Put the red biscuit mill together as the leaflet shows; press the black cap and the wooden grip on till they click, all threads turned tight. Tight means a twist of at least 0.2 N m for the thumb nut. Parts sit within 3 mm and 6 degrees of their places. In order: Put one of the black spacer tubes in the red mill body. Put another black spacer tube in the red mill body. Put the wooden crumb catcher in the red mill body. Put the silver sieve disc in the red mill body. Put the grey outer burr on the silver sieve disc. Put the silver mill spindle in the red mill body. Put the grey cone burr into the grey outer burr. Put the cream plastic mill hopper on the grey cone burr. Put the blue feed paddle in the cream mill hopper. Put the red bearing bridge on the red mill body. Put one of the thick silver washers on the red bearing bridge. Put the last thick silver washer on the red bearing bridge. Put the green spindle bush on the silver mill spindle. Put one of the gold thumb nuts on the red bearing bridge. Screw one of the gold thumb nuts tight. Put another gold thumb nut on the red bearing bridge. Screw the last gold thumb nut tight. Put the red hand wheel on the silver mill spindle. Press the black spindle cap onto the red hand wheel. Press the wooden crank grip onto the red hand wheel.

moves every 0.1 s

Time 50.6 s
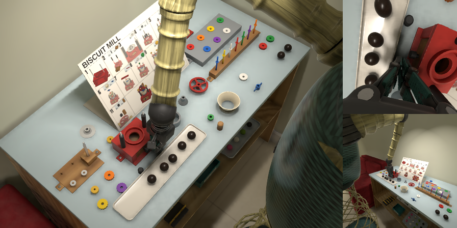C556 R497811424492599507423490563004e530639454

R503515499
R505512497
R506508495
R508504494
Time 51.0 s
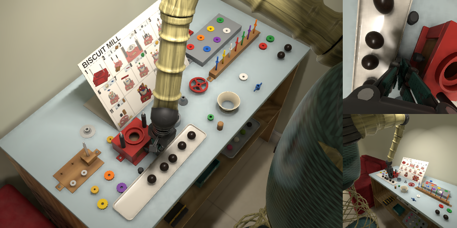C556 R498814423491599507423489563004e529644457

R510502492
R511502491
R511501492
R510501492
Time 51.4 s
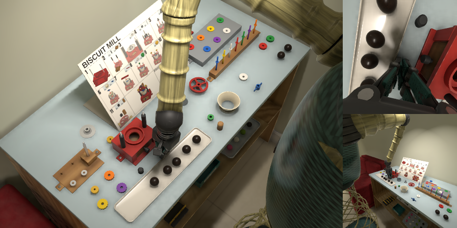C556 R502814421491599507423489563004e530645459

R510501492
R510502492
R507501495
R504501497
